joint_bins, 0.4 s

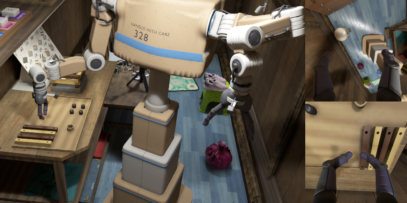R joints 3 4 46 82 -17 -87 -51, 253 -501 84, 0 0 -100, 93 37 0, 18, tips 0 -18 146, 0 17 146. L joints 129 45 -125 92 -84 26 -140, 400 394 467, 0 0 -100, 0 -100 0, 126, tips 0 75 146, 0 -74 147. Torso joints 734. Base. Camera 1243 452 1113, -76 -29 -57, -41 91 7

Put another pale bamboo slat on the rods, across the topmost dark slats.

147 142 94 91 141 141 144 37 128 128 128 128 128 128 128 129 128 129 128 128 129 255 128 128 128 128 128 128 128 128 128 128
